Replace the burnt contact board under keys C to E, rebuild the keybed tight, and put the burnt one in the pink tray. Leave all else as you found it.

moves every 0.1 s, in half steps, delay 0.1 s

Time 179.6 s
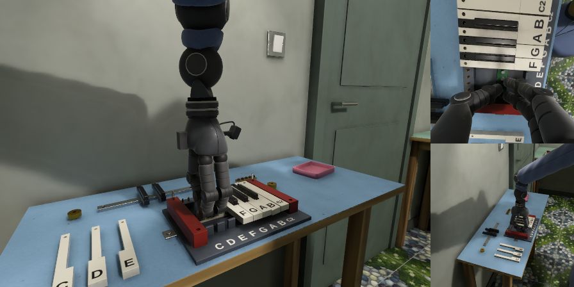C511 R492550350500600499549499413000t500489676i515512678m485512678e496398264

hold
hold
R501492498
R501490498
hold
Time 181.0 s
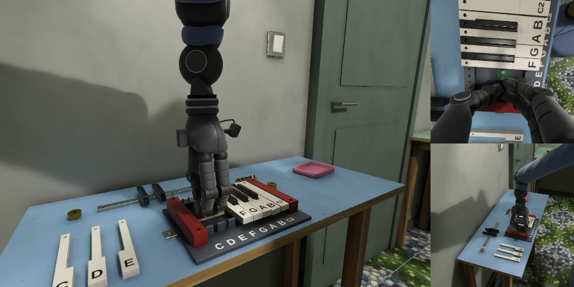C511 R492549350499600500549500413000t500489676i515512678m485512678e497397263

R504506498
R503506500
R503504500
hold
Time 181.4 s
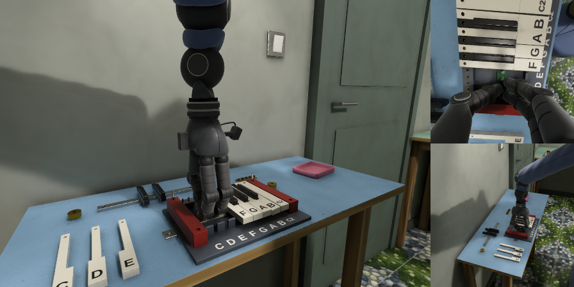C511 R492551350499600500549500413000t500489676i515512678m485512677e496398263

R503496500
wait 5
R501496498t500513494
Rt500508496i500492496m500493497
Rt500499499i500500498m500501499
Rt500492501i500506500m500505501
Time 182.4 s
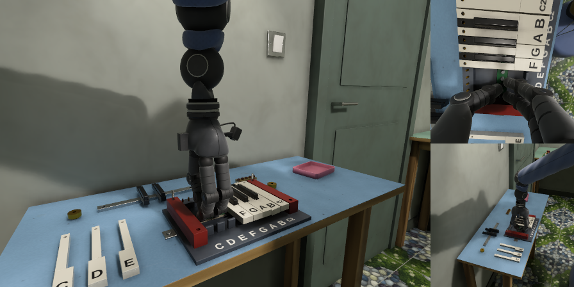C511 R492551350499600500549500413000t500489676i515512678m485512677e496398263

Rt500491501i500507500m500507501
Rt500491501i500507501m500506501
R504494498t500496500i500503500m500503500
R504484498t500499500
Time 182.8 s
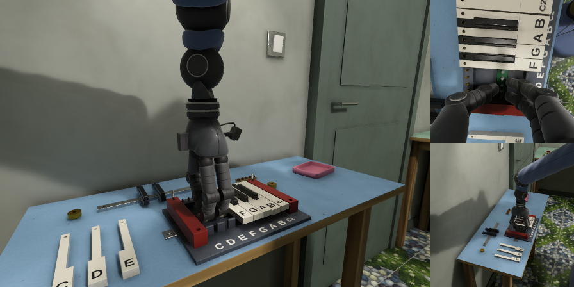C511 R492551350499600500549500413016t500480676i515518678m485518678e496398263

R501472498t500501500
R501452498
R500438500t500495500i500505500m500505500
R494444508501500496500t500487500i500513500m500514500
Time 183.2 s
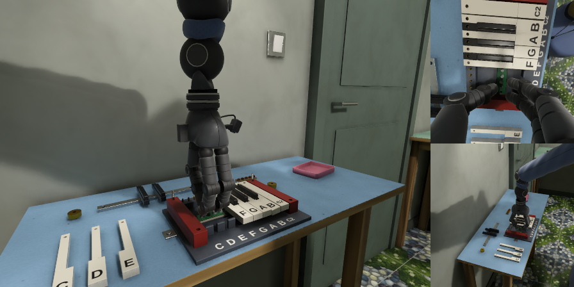C511 R492541350499600500549500413017t500480676i515519678m485519678e499392261

R482460519503498490500t500479500i500521500m500521500
R464478538505496481500t500474500i500526500m500526500
R446494554506494474500t500472500i500528500m500528500
R432498568510492469500t500473500i500527500m500527500e471552546
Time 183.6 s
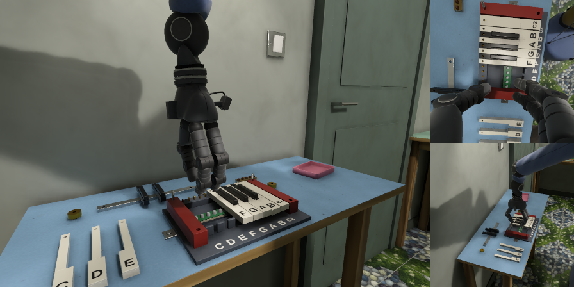C511 R486536356510599503551497414062t500457677i515541678m485541678e498394264

R425498576513490465500t500482500i500519500e467564556
R422496576515490463500e467570566
R428498573513490465500e469572576
R438500563513490472500e475566575
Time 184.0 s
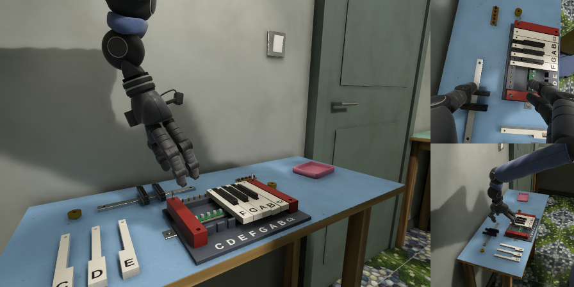C511 R470536373536592513555490417105t500435677i515563678m485563678e491407277

R452506549511492478500
R473522527507496488500
R489536514504498495500
R497534503
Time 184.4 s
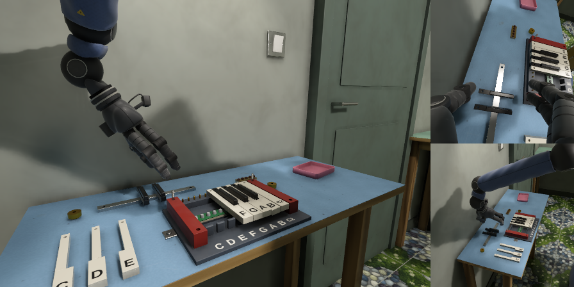C511 R460542383549585520557486419106t500435677i515564678m485563678e488417287

R502526501
R503512500502500501500
hold
hold
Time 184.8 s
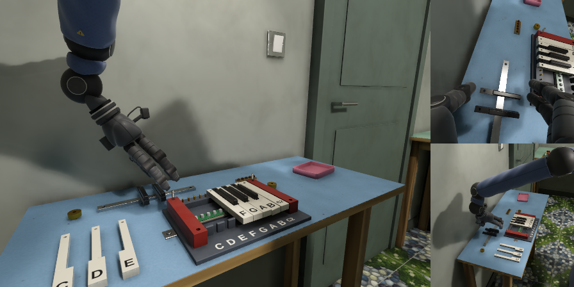C511 R460546383549585521557487419106t500435677i515564678m485563678e488420287

hold
R504506498
R504516498
R503524500
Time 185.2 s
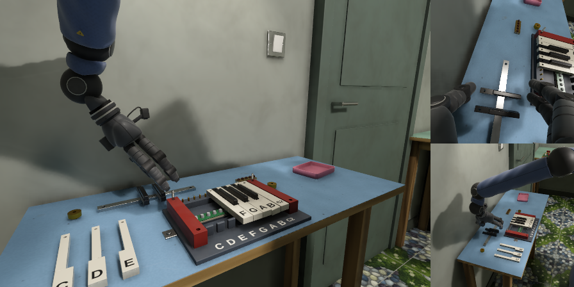C511 R460547383549585521557487419106t500435677i515564678m485563678e487421288

R501526498t500507500i500496500m500496500
R501520498t500515500i500488500m500488500
R501510498t500513500
Ri500488500m500496500
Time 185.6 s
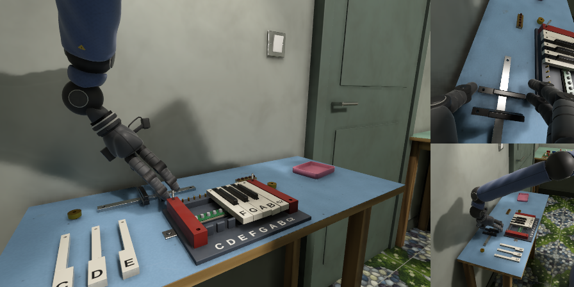C511 R460552383549585521557487419093t500443677i515557678m485559678e487424289

Rt500494500i500488500m500501500
Rt500496500i500500499m500498500
Rt500499500i500501500m500494500
R503498500t500509500i500497500m500489500
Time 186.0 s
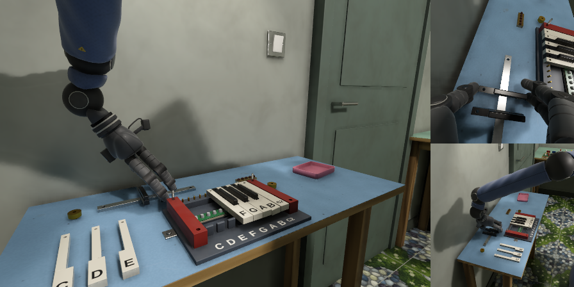C511 R460553383549585521557487419092t500440677i515548678m485559678e487425289

Rt500510500i500495500
Ri500494500m500491500
Rt500509500m500489500
R504496498i500498500
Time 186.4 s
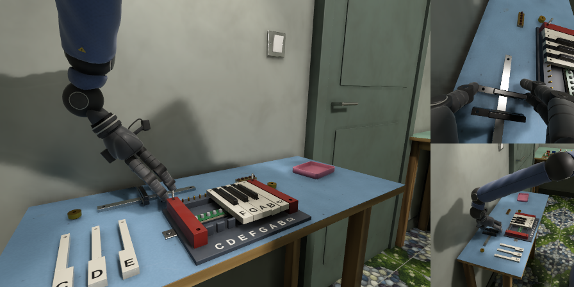C511 R460553383549585521557487419087t500442677i515544678m485558678e487425289

hold
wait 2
R503488500
R503478500
R504460498
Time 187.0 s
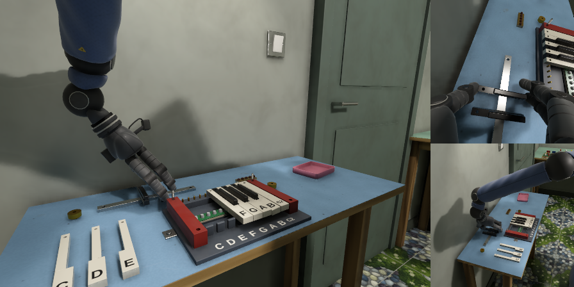C511 R460552384549585521557487419086t500442677i515543678m485558678e487423288

R503446497
R503442497
R508446496501502498500
R516458487
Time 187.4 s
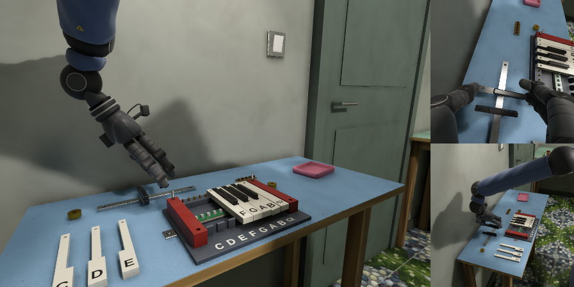C511 R460539383549585521557487419086t500442677i515543678m485558678e488416286

R527474473500500500500
R546486453
R563492438
R575494427498498499500
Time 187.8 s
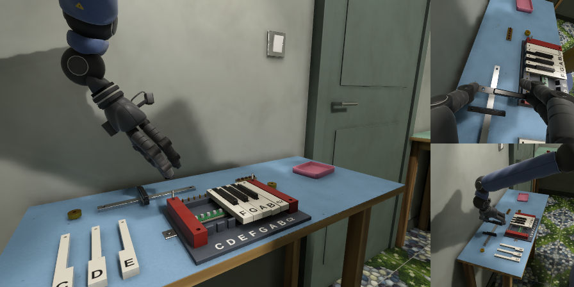C511 R470537374548585521557488419086t500442677i515543678m485558678e491413271

R578496424
R570498433
R556502447
R536516465500500500500
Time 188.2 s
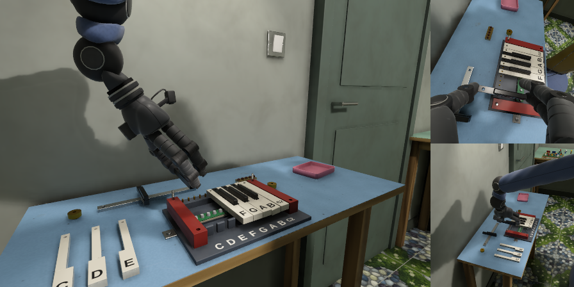C511 R484536361548585521558487419086t500442677i515543678m485558678e495413253

R522530479
R510532490
R504526498500500497500
R503512500500500500500
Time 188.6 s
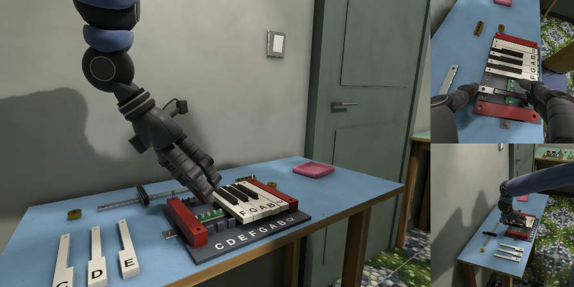C511 R487544357549585521558487420086t500442677i515543678m485558678e495417251

hold
hold
hold
hold
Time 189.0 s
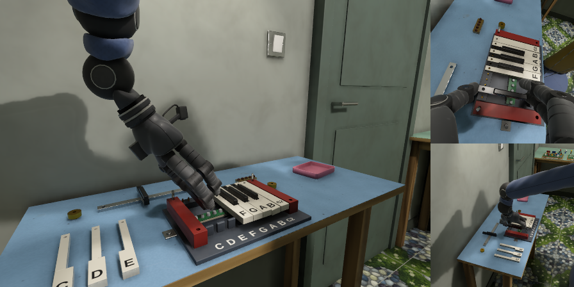C511 R487544357548585521558487420086t500442677i515543678m485558678e495417250

hold
R500498500500498500500
R501502498
R501504498
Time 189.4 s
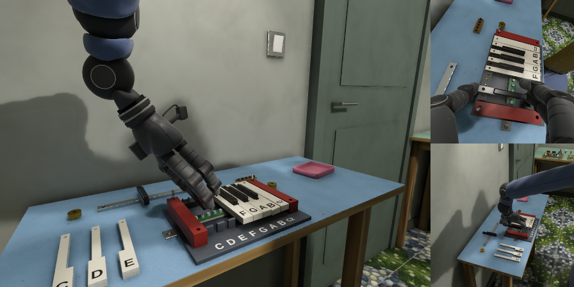C511 R487544357548585522559487420086t500442677i515543678m485558678e495418250

R501506498
R503508500
R503508500
R504506498
